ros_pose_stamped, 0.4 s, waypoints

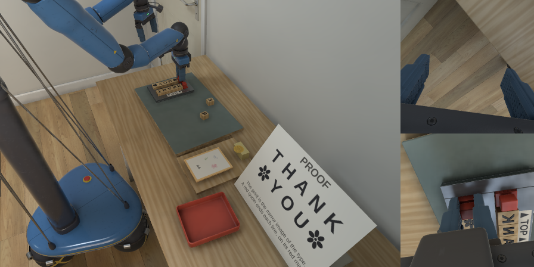R 591 -117 52, 1 4 -100, -29 -96 -5, 19. L 612 143 159, 9 -4 -100, -93 -35 -7, 94. Camera -132 -1029 817, 49 52 -70, 73 -68 0
right_pose: {position: {x: 0.5912, y: -0.1172, z: 0.0524}, orientation: {x: -0.989, y: 0.146, z: -0.002, w: 0.023}}
right_gripper: {position: 0.0186}
left_pose: {position: {x: 0.6116, y: 0.1426, z: 0.1590}, orientation: {x: -0.822, y: 0.568, z: -0.048, w: 0.009}}
left_gripper: {position: 0.0940}

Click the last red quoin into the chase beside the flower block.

right_pose: {position: {x: 0.5922, y: -0.1158, z: 0.0486}, orientation: {x: -0.989, y: 0.147, z: 0.001, w: 0.001}}
right_gripper: {position: 0.0000}
left_pose: {position: {x: 0.6118, y: 0.1428, z: 0.1588}, orientation: {x: -0.822, y: 0.568, z: -0.048, w: 0.008}}
